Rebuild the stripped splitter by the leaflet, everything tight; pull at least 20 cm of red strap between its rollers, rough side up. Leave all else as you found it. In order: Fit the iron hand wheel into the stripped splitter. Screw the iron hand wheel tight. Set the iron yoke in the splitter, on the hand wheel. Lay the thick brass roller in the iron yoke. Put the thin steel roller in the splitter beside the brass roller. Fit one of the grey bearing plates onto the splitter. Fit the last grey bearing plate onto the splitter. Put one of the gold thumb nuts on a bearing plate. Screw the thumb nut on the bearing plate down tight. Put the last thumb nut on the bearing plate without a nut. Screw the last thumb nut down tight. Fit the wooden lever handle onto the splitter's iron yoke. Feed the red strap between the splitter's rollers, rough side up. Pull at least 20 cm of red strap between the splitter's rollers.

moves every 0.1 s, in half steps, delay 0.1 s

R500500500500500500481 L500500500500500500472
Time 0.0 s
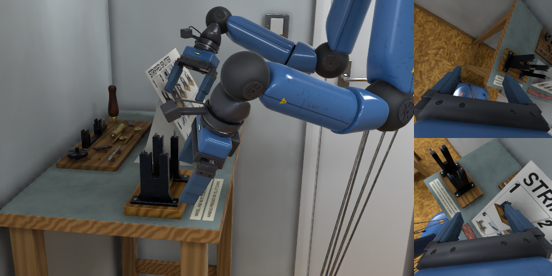C518 R486578572459582460419487558094e585554580 L492587453460587530494465594094e585556471

R497484496502500514500 L498496486494496503500
R491460494506498535500 L492488465485492507500
R493464483518486535500 L485480436472484515500
R499490470535470516500 L478472410461478521500
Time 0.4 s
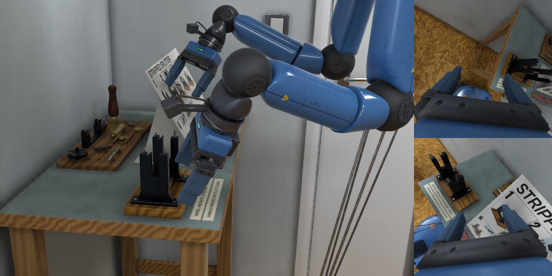C518 R484573571447576462421472555076e589555580 L491586448456587521491473596090e585556471

R497512462545458500500 L473466395456474526500
R497524460547450490500 L473464391454474528500
R497528460548446483500 L473462391455474530500
R499526460546444482500 L473460393457474532500
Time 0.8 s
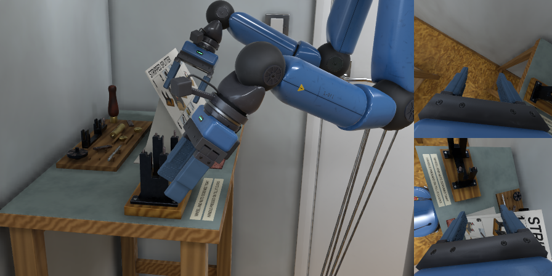C518 R484576563459587474409461514075e585554577 L485578425439577484475501597066e587556472

R503524459539442481500 L480466412464480527500
R503524459535440478500 L489474439473486521500
R503522459532440476500 L494484467484492513500
R503522461528442475500 L498494488
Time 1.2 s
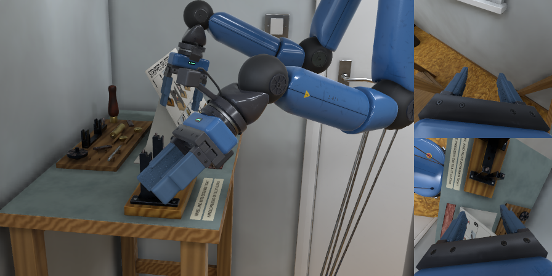C518 R484582553482598488410479462075e571550572 L481572408430559459461518590066e588556473

R500518467521450478500
R500512478513464483500
R502506487506480491500
hold
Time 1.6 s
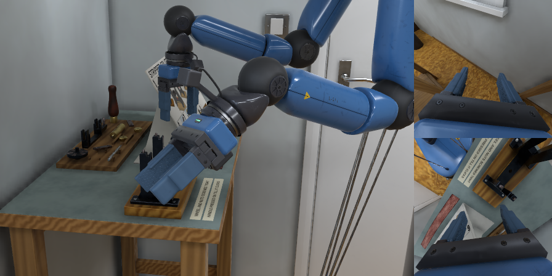C518 R484586547499600500426499433075e561545566 L481571408430557458461518590066e589556473

hold
hold
hold
B502498502
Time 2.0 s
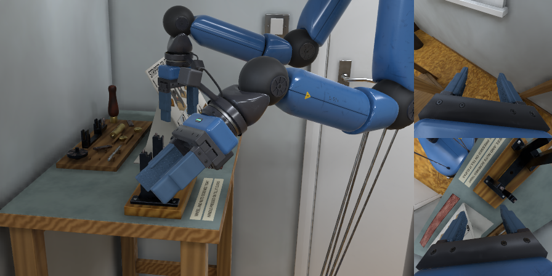C518 R485586547500600500427499432075e560544566 L481571408430557458461518590066e589556473

B506492508
B512484515
B518476522
B524470529
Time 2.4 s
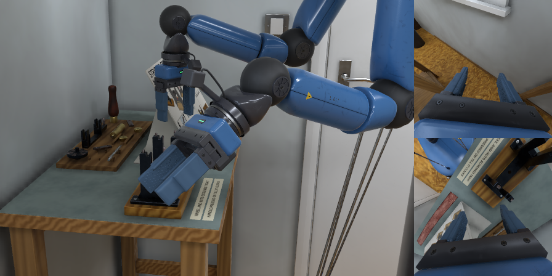C518 R482585547499600500429500430075e558544568 L483572408431557456458518589066e588556477

B529465535
B533461539
B535458541
B536456543
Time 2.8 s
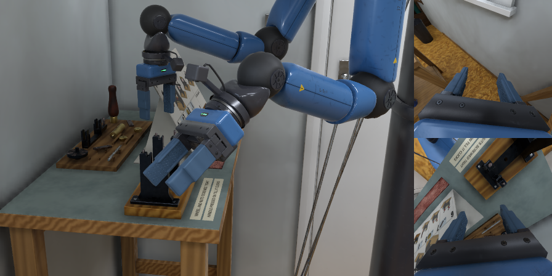C518 R468586551500600499437499422075e543544579 L485571413437557448448518583066e583556491

B536456544
B535458543
B533460540
B530463537
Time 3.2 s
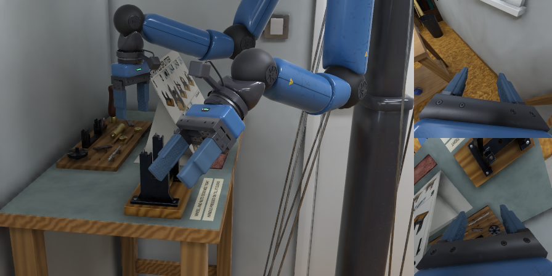C518 R453586553500600499448499414075e523544591 L488571419444557440437519576066e574556509

B526468532
B521474526
B516481519
R505498497502500500500 B510488513
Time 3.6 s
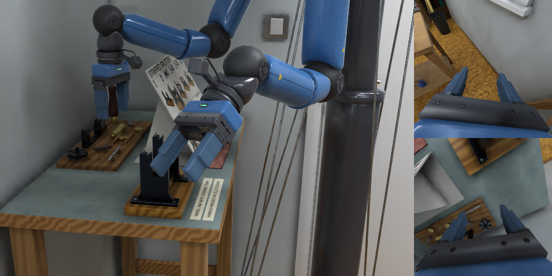C518 R441586554500600499456499410075e507544598 L488571423450557435431519570066e566556521

hold
hold
hold
hold
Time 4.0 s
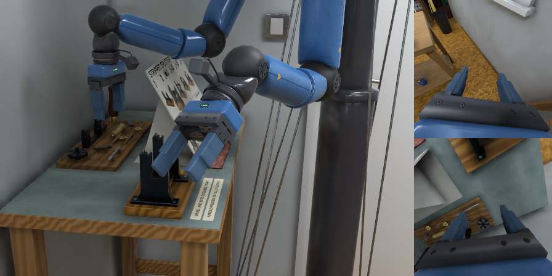C518 R440586553500600500458500409075e503544599 L489571423451557434430518569066e564556524

hold
hold
B500500500 E498500
E481497
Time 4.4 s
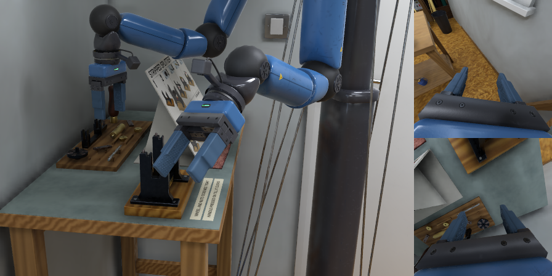C518 R440586553500600500458500409075e504544599 L489571423451557434430518569066e564556524

E452492
E423488
E408485
E414487
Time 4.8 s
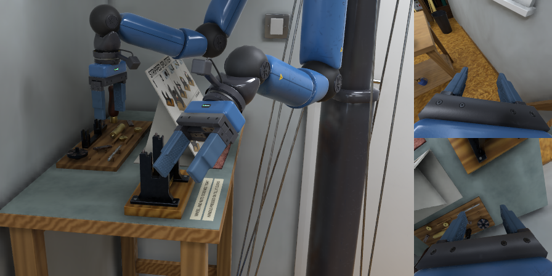C518 R441586553500600500458500409075e504544599 L490571422451557434430518569066e564556524

E440491
hold
hold
hold
